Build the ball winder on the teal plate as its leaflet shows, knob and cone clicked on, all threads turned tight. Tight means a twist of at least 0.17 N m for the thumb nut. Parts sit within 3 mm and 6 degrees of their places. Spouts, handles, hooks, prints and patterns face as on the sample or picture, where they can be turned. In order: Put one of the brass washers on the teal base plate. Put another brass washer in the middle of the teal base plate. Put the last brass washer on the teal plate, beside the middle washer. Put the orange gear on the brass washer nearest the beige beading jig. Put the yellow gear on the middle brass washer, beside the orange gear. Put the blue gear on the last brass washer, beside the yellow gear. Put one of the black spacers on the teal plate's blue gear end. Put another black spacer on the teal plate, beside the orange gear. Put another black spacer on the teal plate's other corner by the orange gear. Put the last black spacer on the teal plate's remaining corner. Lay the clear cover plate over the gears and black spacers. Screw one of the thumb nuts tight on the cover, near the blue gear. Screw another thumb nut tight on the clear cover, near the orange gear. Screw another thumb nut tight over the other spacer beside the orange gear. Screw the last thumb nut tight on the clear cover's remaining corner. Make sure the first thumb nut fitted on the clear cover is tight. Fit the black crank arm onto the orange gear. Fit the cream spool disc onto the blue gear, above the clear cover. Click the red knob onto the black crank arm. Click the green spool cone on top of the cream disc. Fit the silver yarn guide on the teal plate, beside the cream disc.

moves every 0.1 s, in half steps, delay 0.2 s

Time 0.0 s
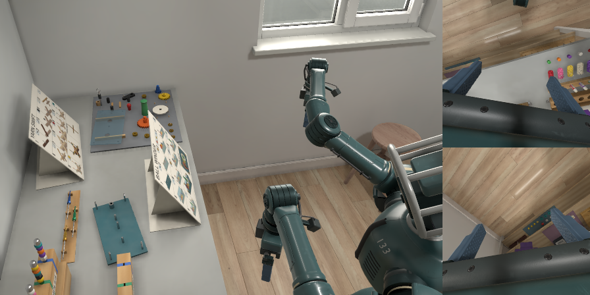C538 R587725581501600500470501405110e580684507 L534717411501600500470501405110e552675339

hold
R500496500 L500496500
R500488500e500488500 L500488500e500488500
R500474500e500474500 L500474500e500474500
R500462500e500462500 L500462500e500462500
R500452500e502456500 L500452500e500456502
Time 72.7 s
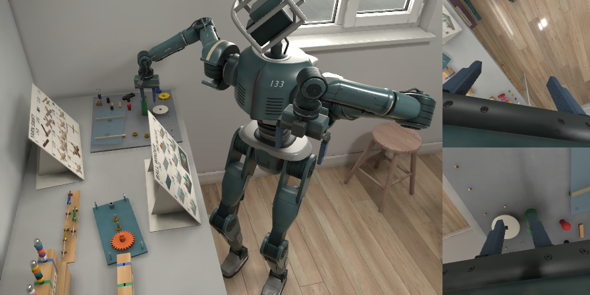C538 R419763671501600500400501496040e484676675 L554676466500600501585500447110e625644473

R522500610502514500500
R524504610502516500500
R524514608500516500500
R523526602500514500500
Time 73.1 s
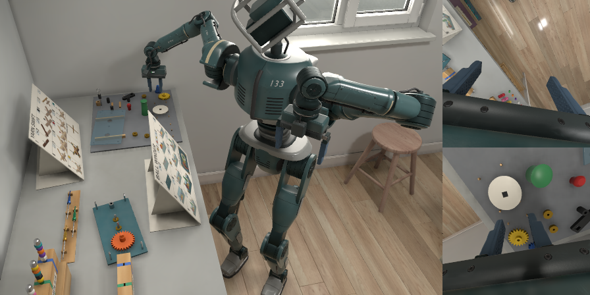C538 R424762694501600501400501507040e485670675 L554676466500600501585500447110e625643473

R517548584500512500500
R511562563502512500500
R508560537502510500500
R502548516502506500500e489548492
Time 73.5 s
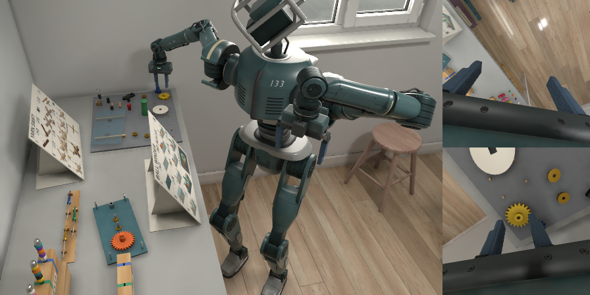C538 R429769713501600500401501517040e484679675 L554676466500600501585500447110e625643473

R500528502e497534496
hold
R500500500
hold
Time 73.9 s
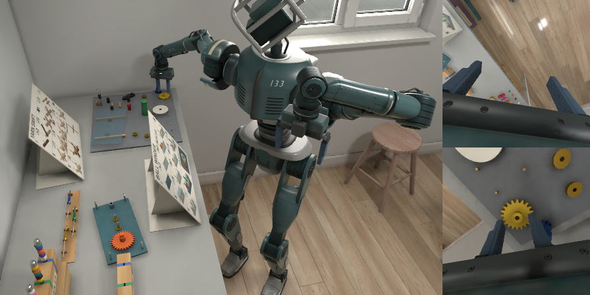C538 R430778716501600501402501521040e481689673 L554676466500600501585500447110e625643473

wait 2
R498512502
R499524504
R499532504
R500530502
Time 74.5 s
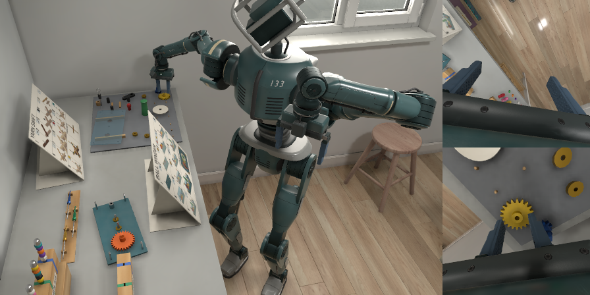C538 R430779717501600501402501521040e480690673 L554676466500600501585500447110e625643473

R500520500
hold
hold
R498498500500500500460
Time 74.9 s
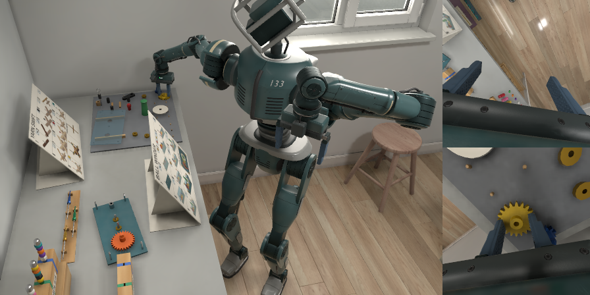C538 R430784717501600501402501521040e478695672 L554676466500600501585500447110e625643473

hold
R500500500
hold
hold
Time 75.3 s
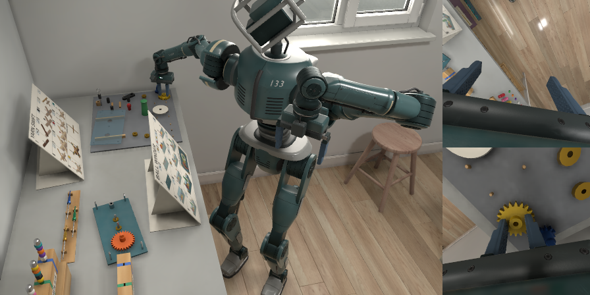C538 R430784717501600501402501521025e478695672 L554676466500600501585500447110e625643473

hold
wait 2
R500470498
R497438492500498500500
R494412475500496500500
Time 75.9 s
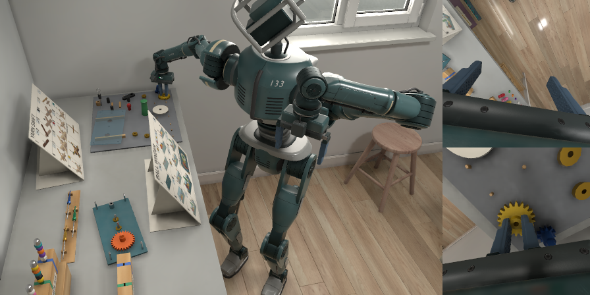C538 R430784717501600501402501521018e478695672 L554676466500600501585500447110e625643473

R491408453500494500500
R485420429500494500500
R481440410e523438503
R476464394498496500500e502444498
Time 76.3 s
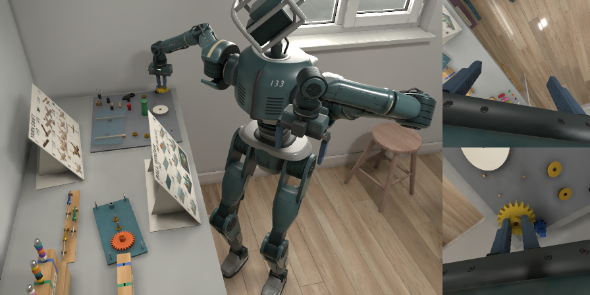C538 R428768712501600502402500518018e484680675 L554676466500600501585500447110e625643473

R475484388498494500500e478442491
R475498386498494498500e468454489
R477504386500494498500e466472489
R475506386500494500500e464484489
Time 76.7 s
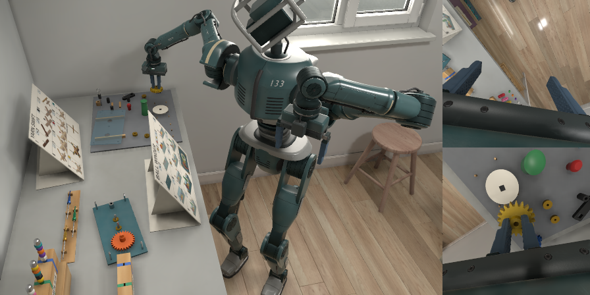C538 R423759692500600502401500515018e484667674 L554676466500600500585500447110e625643473

R475506386e460488488
R475504386498494500500e456494486
R475504386498494500500e449500483
R475506386500494500500e444502480
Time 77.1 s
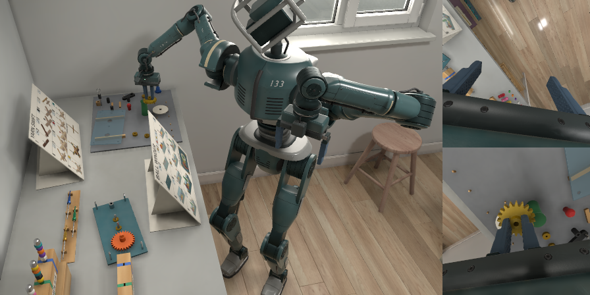C538 R417760668501600502401501511018e477662672 L554676466500600501585500447110e625643473

R475506386500496500500e442508478
R475504388500494500500
R475504388498494500500
R479506386498494500500
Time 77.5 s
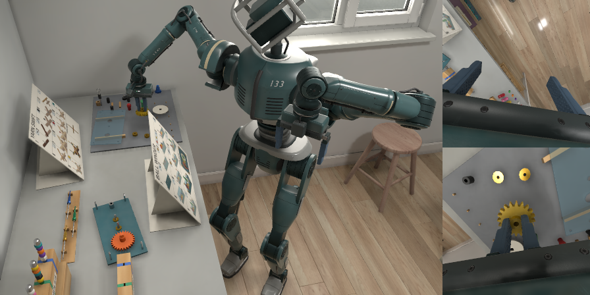C538 R411762644501600502400501507018e465662668 L554676466500600501585500447110e625643473

R481506386
R485504385500496500500e437532459
R487504387500494500500e439534454
R491504384500494502500e440536450
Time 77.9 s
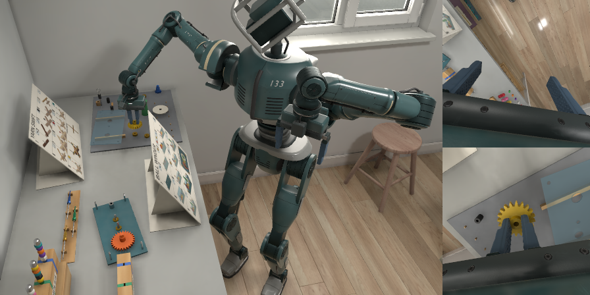C538 R407763620501600501400501503018e452666661 L554676466500600501585500447110e625643473

R495504385500494500500
R497504383498494500500
R501506385498494500500
R503504384
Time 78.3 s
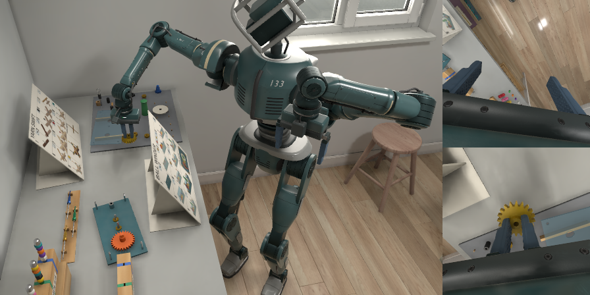C538 R404764596501600501400501499018e439673650 L554676466500600501585500447110e625643473

R507504386500496500500
R507504384500494500500
R509504383500494500500
R509504383500494502500
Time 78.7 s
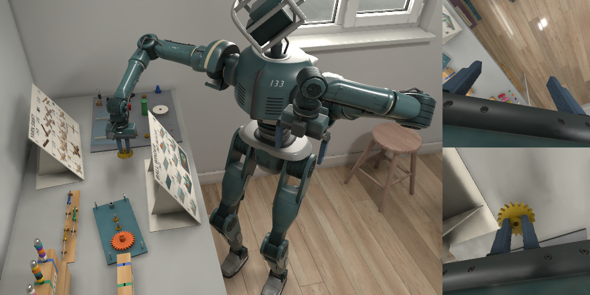C538 R405766572501600501400501496018e428681635 L554676466500600501585500447110e625643473

R509506385500494502500e475524401
R507506386498494500500
R507504386498494500500
R509504385
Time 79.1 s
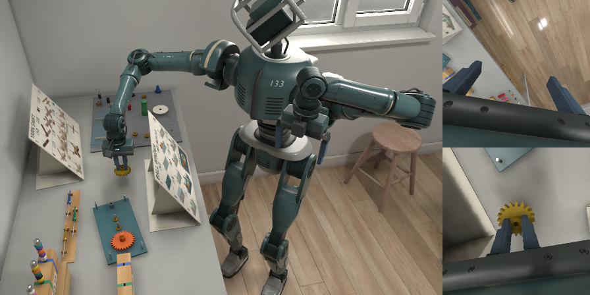C538 R406767548501600502400501491018e422687615 L554676466500600501585500447110e625643473

R509504383500496500500
R507506384500494500500
R507508386498494500500
R508512392498494502500
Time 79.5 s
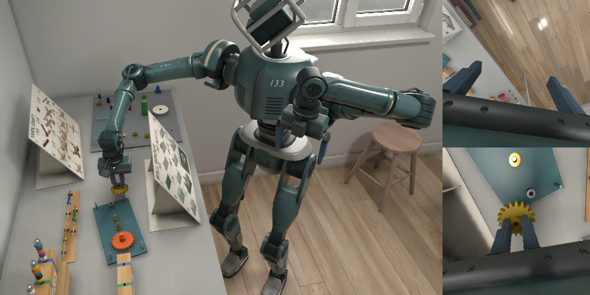C538 R408769523501600501401501488018e421692593 L554676466500600501585500447110e625643473

R508516402
R505520426500496502500
R503522453
R499518480498498500500
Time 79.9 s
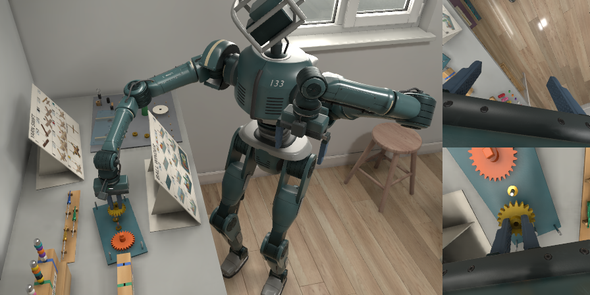C538 R409771501501600501401501484018e427696569 L554676466500600500585500447110e625643473

R499508494
hold
hold
hold
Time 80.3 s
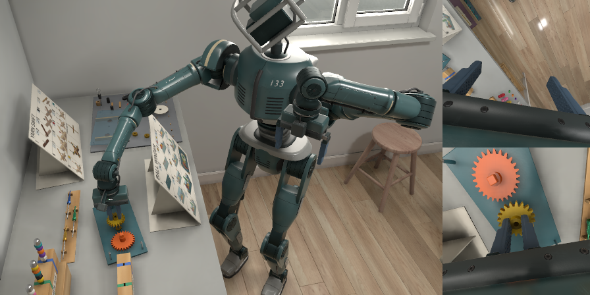C538 R409775495500600501402501483018e431698562 L554676466500600501585500447110e625643473

R502504500
R504508499502500500500
R506510497
R504510497
R500512500
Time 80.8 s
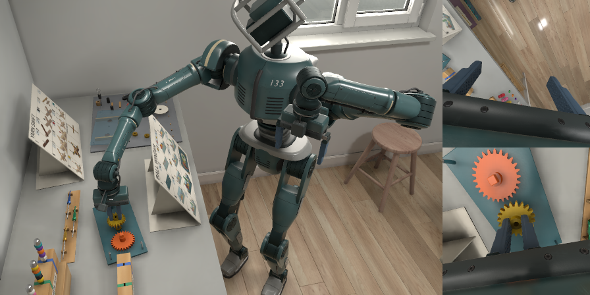C538 R410775494501600501402501483018e432698562 L554676466500600501585500447110e625643473

R500512502
R500512500
R500512500
R500512500
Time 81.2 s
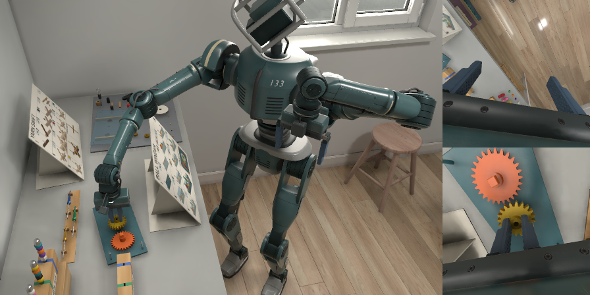C538 R410778494501600501402501483018e433699561 L554676466500600501585500447110e625643473

R500510500
R500510500
R500512500
R500512500
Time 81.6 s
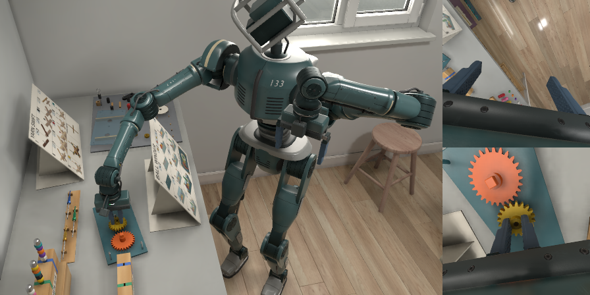C538 R410780494501600501402501483018e434701560 L554676466500600501585500447110e625643473

R500512500
R500512500
R500512500
R500508500
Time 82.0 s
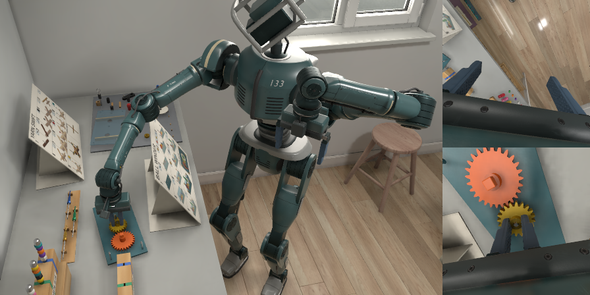C538 R410782494500600501402501483018e435702559 L554676466500600501585500447110e625643473

hold
hold
R500502500500500500511
hold
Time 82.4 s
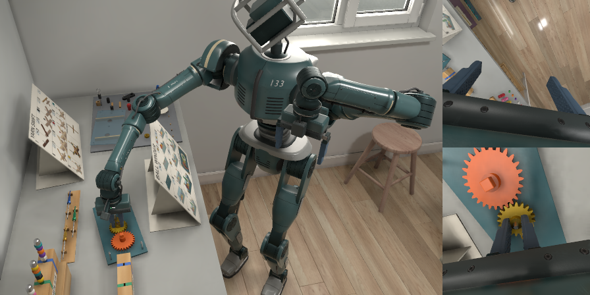C538 R410784494500600501402501483018e435703559 L554676466500600501585500447110e625643473

hold
hold
R500494500
R500478500
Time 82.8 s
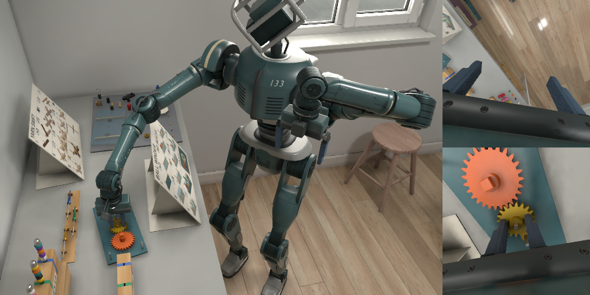C538 R410784494500600501402501483029e435703559 L554676466500600501585500447110e625643473

R499460508500500500511
R496448539502502500500
R493450574504502499500
R491464600506502501500
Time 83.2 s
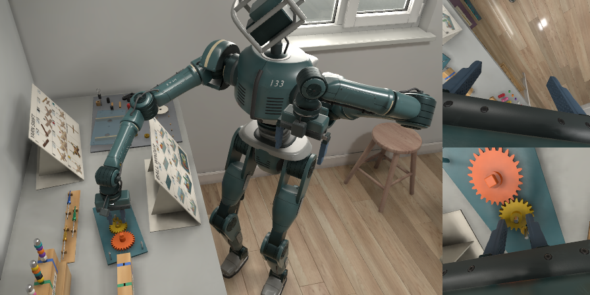C538 R410779495500600501402501483037e433701561 L554676465500600501585500447110e625643473

R492478612506504501500
R491488617506504499500
R491492617506504499500e479478602
R491496617506504499500e487476601
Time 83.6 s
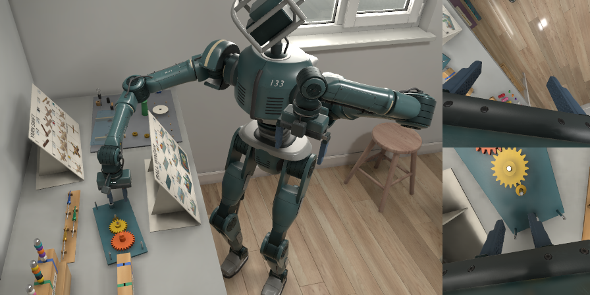C538 R409772516500600505401500485040e424695580 L554676466500600501585500447110e625643473

R491494617506504499500e494478598
R491494617506504501500e500476597
R493494614506502501500
R493496614506502499500
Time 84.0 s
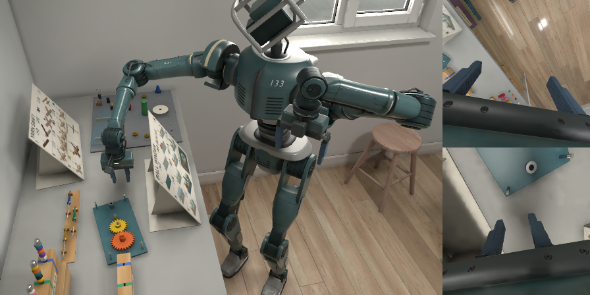C538 R407770540500600509401501488040e420690602 L554676466500600501585500447110e625643473

R491494615506504499500
R491496617506504501500
R491494615506504501500
R493494614506502499500
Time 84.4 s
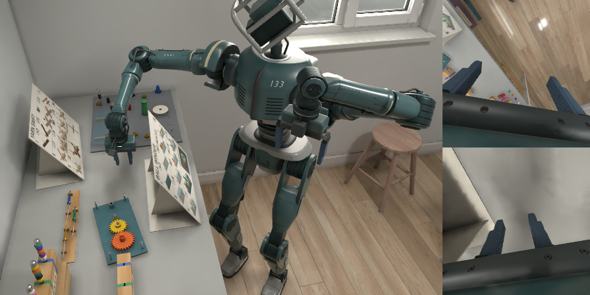C538 R406769564500599512400501490040e423685621 L554676466500600501585500447110e625644473

R493494614506502499500
R495494616506504501500
R497494616506504501500
R501494615506504499500
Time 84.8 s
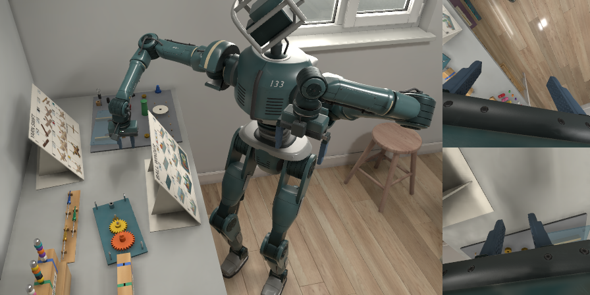C538 R405767589500599516400501492040e430680638 L554676466500600501585500447110e625644473

R501494615506504499500
R505494615506504501500e555470555
R507494614506502501500
R509494614506502501500
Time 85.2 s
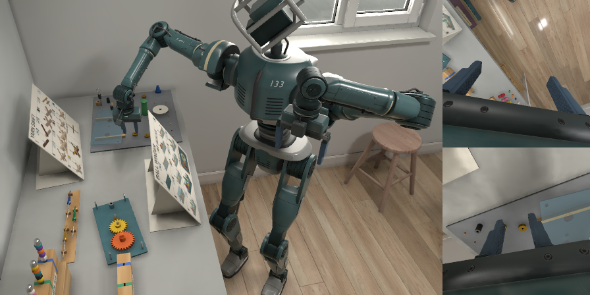C538 R405765613500598520400501495040e440673651 L554676466500600501585500447110e625644473

R509494616506504499500
R511494616504504499500e554474535
R513494613504504501500e553478531
R513494613506504501500e548480525
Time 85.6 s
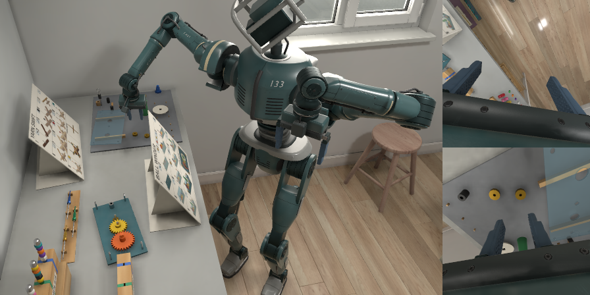C538 R407764637500597524400501497040e451666660 L554676466500600501585500447110e625644473

R513494615506504499500e543482520
R513494615506504499500e539484516
R515494615506502501500e537488515
R515494613506502501500e534492513
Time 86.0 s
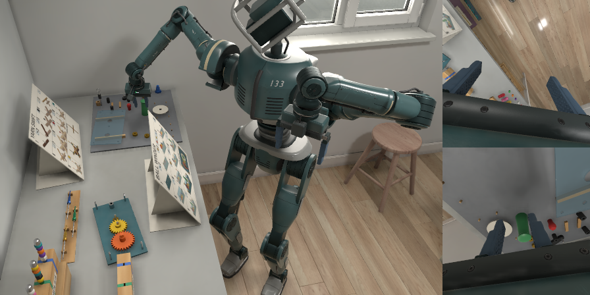C538 R410762661501596527400501500040e462662666 L554676465500600501585500447110e625643473

R513494613506504501500e530498512
R511494616506504499500e524506511
R513492615506504499500e522510511
R513494613506504501500e518514510
